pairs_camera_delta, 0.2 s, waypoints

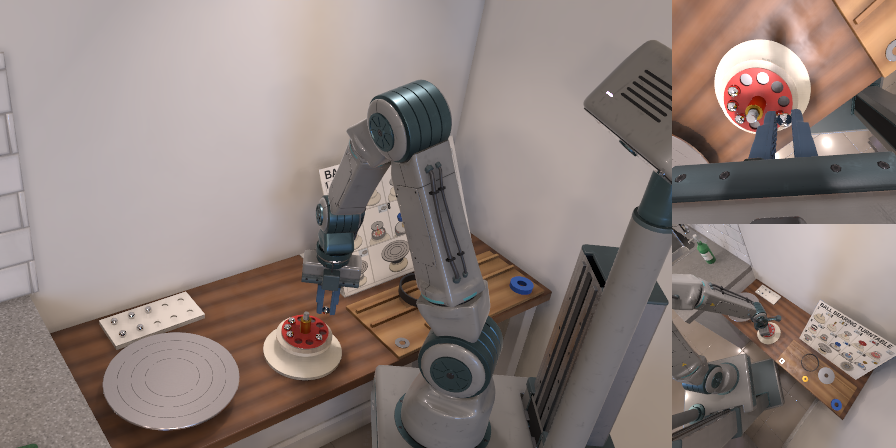R -19 166 1464, -11 83 55, 99 11 3, 15. Base. Camera 1060, 10 -83 -54

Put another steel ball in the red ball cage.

position x=-3 y=+22 z=+13 rotation rx=-0.1 ry=+0.5 rz=+0.1 grip=-2 | base forward=+0 left=+0 turn_left=+0.0
